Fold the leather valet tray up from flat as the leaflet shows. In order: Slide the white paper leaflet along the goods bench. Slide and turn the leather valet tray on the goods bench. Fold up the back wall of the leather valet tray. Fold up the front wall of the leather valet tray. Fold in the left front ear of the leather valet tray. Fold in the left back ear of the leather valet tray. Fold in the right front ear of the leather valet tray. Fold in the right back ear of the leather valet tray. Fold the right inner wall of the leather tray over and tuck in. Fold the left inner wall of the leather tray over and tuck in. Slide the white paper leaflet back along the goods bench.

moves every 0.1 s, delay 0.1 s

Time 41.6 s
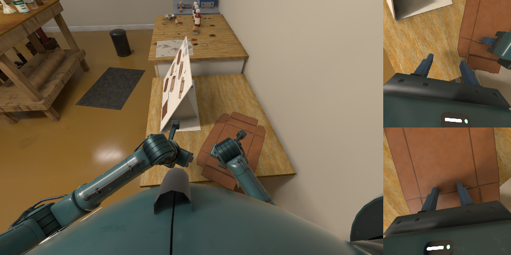C550 R538652330519591536589500454045e564615246 L493632327522587545589500455065e420604262 E495550

R500495497498499501504
R507481500498493505500
R514468506500486509460 L503501500
R514466514500482511460 L523504504e517500510
R511469523500482511460 L543506508
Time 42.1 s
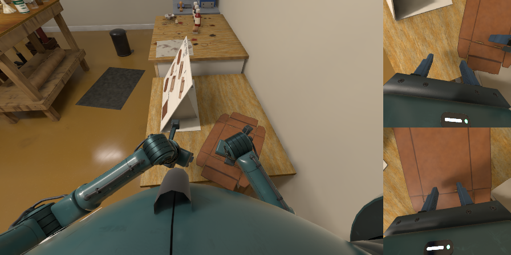C550 R541644330508593537593506464040e570614246 L494632327522587545589500455065e420604262 E495550

R508472530501482511500 L552507509500501500500
R506474533502482511500 L553508509
R504474534503482511500 L552510509
R504475531504484510500 L551513509
R503485519503490507500 L549518508
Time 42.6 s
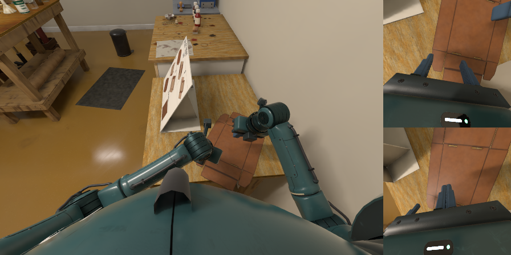C550 R545628346475590537596527498000e579609261 L521637331523587544589500454065e444604270 E495550

R501495506 L544520507
L527514504
hold
hold
hold
